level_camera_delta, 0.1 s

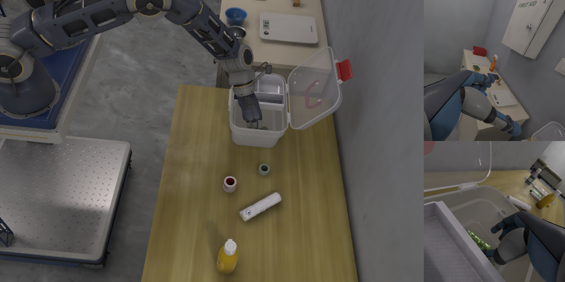R 193 882 754, 26 96 11, 18 7 -98, 25, tips 12 13 105, 12 65 105, 5 36 63, -8 33 55. L -31 512 960, 93 35 -7, -7 -1 -100, 81, tips 13 10 103, 18 -89 104, 3 -89 105, -11 -90 102. Camera 940, 5 79 61, 100 -6 0

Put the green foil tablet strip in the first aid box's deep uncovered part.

R497451495500500500501t500500500i500499500m500500500r500500500 L500500500
